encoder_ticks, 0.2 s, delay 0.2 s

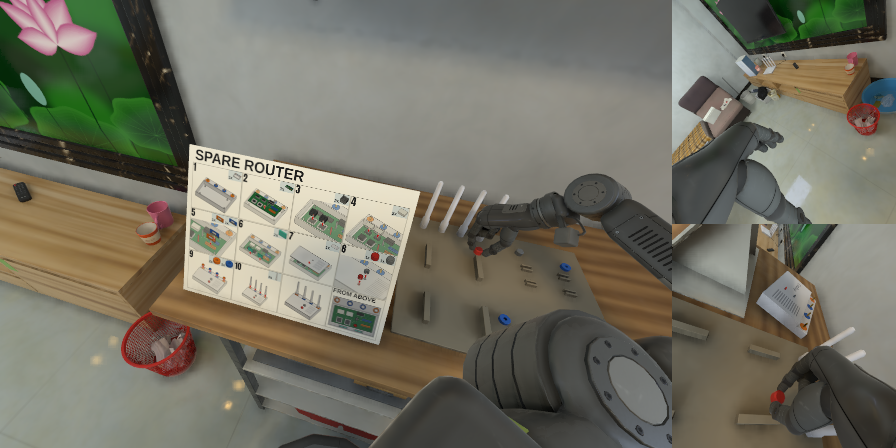R joints 109 134 -100 107 106 -64 -44, 192 -586 79, -1 -1 -100, 97 23 -1, 5, tips 16 33 124, 16 61 126, 6 45 63, -10 43 56, -22 42 51. L joints 85 103 -33 127 99 -95 37, 295 418 328, 0 0 -100, -98 -17 0, 96, tips 15 12 123, 21 -106 124, 4 -106 125, -13 -107 122, -28 -104 102. Torso joints 222. Base. Head -39 40. Camera 108 -54 532, 52 -48 -70, -63 -77 7
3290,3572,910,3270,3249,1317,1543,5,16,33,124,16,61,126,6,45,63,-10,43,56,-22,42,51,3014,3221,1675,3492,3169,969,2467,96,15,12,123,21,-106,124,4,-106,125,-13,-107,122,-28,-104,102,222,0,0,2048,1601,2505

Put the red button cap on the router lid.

3282,3392,865,3311,3160,1427,1772,0,17,43,121,18,50,123,6,45,63,-10,43,56,-21,42,51,3015,3221,1680,3490,3171,965,2467,96,15,12,123,21,-106,124,4,-106,125,-13,-107,122,-28,-104,102,221,0,0,2048,1601,2504
